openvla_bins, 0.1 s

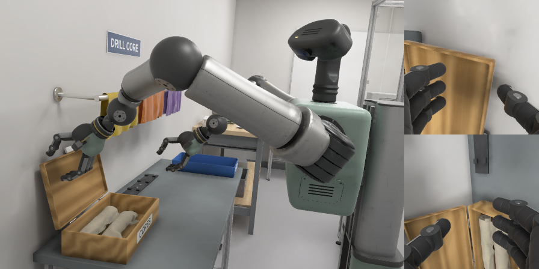R -134 92 1321, -80 55 25, 57 82 3, 50, tips 0 -35 145, 23 33 147, 0 33 147, -23 33 147. L -391 79 983, -77 60 21, -62 -78 -4, 61, tips 0 40 145, 23 -38 147, 0 -39 146, -23 -39 146. Base. Camera 534, 7 -98 -17

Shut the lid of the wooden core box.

128 128 128 128 128 128 101 128 128 128 128 128 128 128 128 128 128 128 128 123 129 129 128 128 128 124 128 128 128 128 128 128 128 128 128 128 128 128 128 128 128
